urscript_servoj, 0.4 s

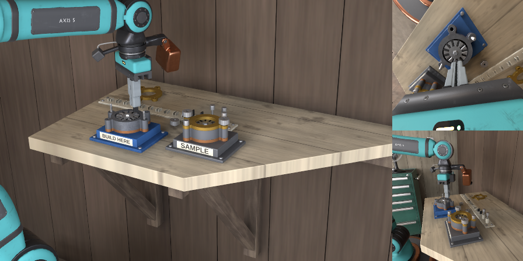R joints 23 -22 121 0 81 12, 398 -141 96, 0 0 -100, 57 82 0, 3. Camera -925 -918 712, 83 38 -42, 41 -91 -2
servoj([0.3978, -0.3898, 2.1112, 0.0034, 1.4221, 0.2114])
rq_move(249)

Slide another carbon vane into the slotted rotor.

servoj([0.4006, -0.3871, 2.1220, 0.0033, 1.4086, 0.2082])
rq_move(255)
